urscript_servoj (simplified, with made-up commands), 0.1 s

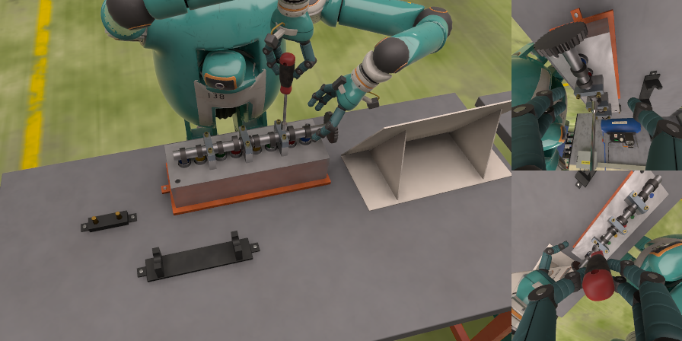R joints 136 28 -74 82 126 -97 -136, 332 98 363, -2 0 -100, -73 -68 1, 19, tips 0 -19 144, 12 22 146, -12 13 145. L joints 64 76 -32 117 -58 85 41, 358 167 219, -17 -54 -82, 96 -30 -1, 90, tips 0 54 146, 12 -53 147, -12 -53 147. Torso joints 470. Base. Camera 1075 -149 991, -61 14 -78, 23 97 -1
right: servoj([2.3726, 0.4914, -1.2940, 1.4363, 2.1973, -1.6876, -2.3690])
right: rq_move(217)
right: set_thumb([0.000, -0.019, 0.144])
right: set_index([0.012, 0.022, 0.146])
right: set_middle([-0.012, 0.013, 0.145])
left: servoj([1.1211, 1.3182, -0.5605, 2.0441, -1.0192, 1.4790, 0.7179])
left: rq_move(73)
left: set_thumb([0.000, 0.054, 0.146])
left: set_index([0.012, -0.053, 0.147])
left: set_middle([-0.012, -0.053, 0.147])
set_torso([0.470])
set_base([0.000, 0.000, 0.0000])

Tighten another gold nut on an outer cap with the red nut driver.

right: servoj([2.3380, 0.4756, -1.2695, 1.4352, 2.1575, -1.7043, -2.5239])
right: rq_move(248)
right: set_thumb([0.000, 0.000, 0.136])
right: set_index([0.012, -0.002, 0.136])
right: set_middle([-0.012, 0.005, 0.142])
left: servoj([1.1184, 1.3162, -0.5626, 2.0417, -1.0211, 1.4781, 0.7152])
set_torso([0.471])
set_base([0.000, 0.000, -0.0001])
